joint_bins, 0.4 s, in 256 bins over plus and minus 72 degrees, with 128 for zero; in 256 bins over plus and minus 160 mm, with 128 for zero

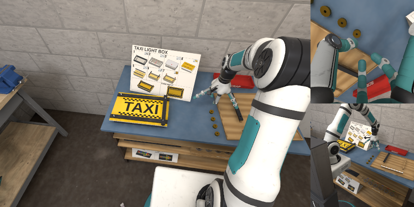R joints 7 31 101 0 49 2, 597 -66 119, -1 0 -100, 99 -16 -1, 36, tips 0 -26 147, 112 -36 130, 15 21 146, -16 21 146, -113 -37 129. Torso joints 718. Base. Head 8 53. Camera 16 197 796, 59 8 -80, 14 -99 0

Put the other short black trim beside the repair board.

113 122 137 128 125 95 59 128 128 128 128 128 128 128 128 128 128 128 128 128 128 128 128 128 128 128 128 128
